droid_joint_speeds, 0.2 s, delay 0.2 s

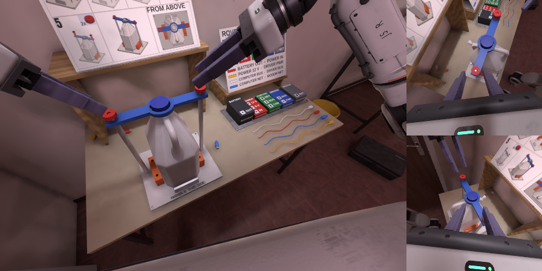R joints 71 46 -42 109 -80 79 -13, 472 -75 422, 21 72 -66, 96 -28 0, 50. L joints 129 60 -107 118 -70 68 10, 452 175 392, 33 -35 -88, -73 -69 0, 50. Torso joints 370. Base. Head -11 52. Camera 144 -15 613, 61 -12 -78, -20 -98 0

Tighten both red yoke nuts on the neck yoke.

[0.38, -0.54, -0.36, -0.48, -0.07, 0.44, -0.21, 0.61, 0.00, -0.49, -0.07, -0.36, 0.15, 0.34, 0.47, 0.61, 0.000, 0.000, 0.000, 0.00, 0.00, 0.00]
